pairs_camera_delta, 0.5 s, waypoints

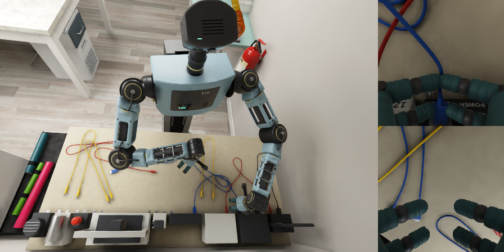R -1 193 902, -13 46 88, -65 63 -43, 26, tips 19 -21 109, 19 21 109, -19 21 109, -19 -21 109. L 258 418 909, -12 47 87, 99 6 10, 0, tips 19 5 108, 19 -6 108, -19 -14 107, -19 13 107. Base. Camera 984, 13 -45 -88

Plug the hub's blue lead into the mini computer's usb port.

R: position x=+0 y=+3 z=+0 rotation rx=+0.1 ry=+0.0 rz=+0.0 grip=-1 thumb thumb_x=+0 thumb_y=+0 thumb_z=+0 index index_x=+0 index_y=+0 index_z=+0 middle middle_x=+0 middle_y=+0 middle_z=+0 ring ring_x=+0 ring_y=+0 ring_z=+0 | L: position x=+6 y=-21 z=-25 rotation rx=+0.5 ry=-0.1 rz=+0.0 grip=+28 thumb thumb_x=+0 thumb_y=+18 thumb_z=+1 index index_x=+0 index_y=-16 index_z=+1 middle middle_x=+0 middle_y=-9 middle_z=+2 ring ring_x=+0 ring_y=+9 ring_z=+2 | base forward=+1 left=+0 turn_left=-0.1
